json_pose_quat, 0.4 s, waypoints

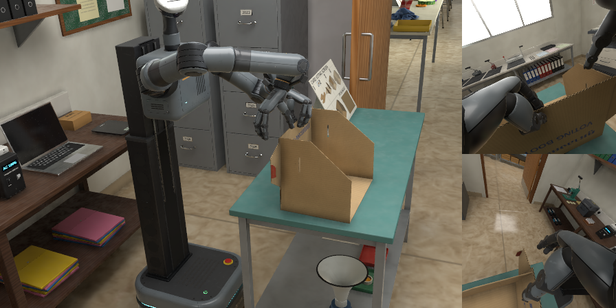R 530 -165 311, 22 -1 -97, -65 -74 -14, 87, tips 17 -5 124, 28 98 125, 6 98 125, -17 98 121. L 547 14 268, 12 -36 -93, -99 2 -14, 0, tips 18 -33 122, 23 -46 123, 6 -46 123, -13 -48 121. Base. Camera 1085 -1610 937, -41 81 -41, 90 43 -7
{"right": {"position": [0.530, -0.165, 0.311], "rotation": [0.037, -0.927, 0.357, -0.106], "gripper": 0.087, "thumb": [0.017, -0.005, 0.124], "index": [0.028, 0.098, 0.125], "middle": [0.006, 0.098, 0.125], "ring": [-0.017, 0.098, 0.121]}, "left": {"position": [0.547, 0.014, 0.268], "rotation": [0.080, 0.677, -0.710, 0.174], "gripper": 0.000, "thumb": [0.018, -0.033, 0.122], "index": [0.023, -0.046, 0.123], "middle": [0.006, -0.046, 0.123], "ring": [-0.013, -0.048, 0.121]}, "base": [0.000, 0.000, 0.000]}

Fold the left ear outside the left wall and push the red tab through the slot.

{"right": {"position": [0.533, -0.165, 0.309], "rotation": [0.037, -0.927, 0.357, -0.104], "gripper": 0.086, "index": [0.029, 0.098, 0.125]}, "left": {"position": [0.556, 0.014, 0.255], "rotation": [0.080, 0.679, -0.710, 0.168], "thumb": [0.021, -0.063, 0.108], "index": [0.022, -0.028, 0.113], "middle": [0.006, -0.037, 0.119]}}
